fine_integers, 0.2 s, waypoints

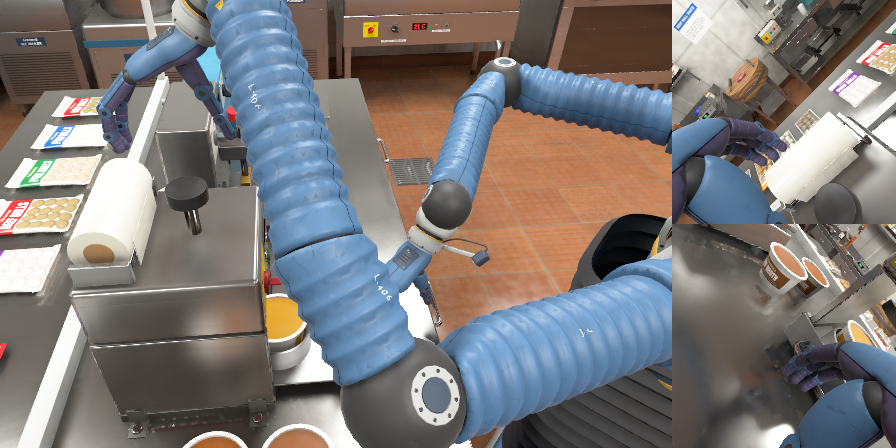R 439 375 851, -1 0 -100, 26 97 0, 116, tips 15 -27 139, 23 111 142, 6 111 142, -10 109 138. L 661 635 1277, 0 0 -100, -71 -71 0, 116, tips 15 27 139, 23 -111 142, 6 -111 143, -11 -112 137. Camera 95 990 1637, 49 -60 -63, -77 -63 0
43882,37493,85063,-4110,-31077,31,11620,1506,-2700,13873,2302,11074,14222,603,11098,14213,-971,10950,13768,66113,63454,127714,-28989,12048,11,11620,1533,2721,13861,2342,-11092,14243,607,-11082,14263,-1051,-11185,13720

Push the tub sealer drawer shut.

47163,40705,85060,-4141,-31099,-6,11620,1502,-2701,13872,2305,11069,14224,606,11095,14215,-1073,11385,13691,66164,63421,127738,-28993,12049,7,11584,1546,2726,13859,2336,-11097,14244,601,-11103,14261,-1045,-11161,13698
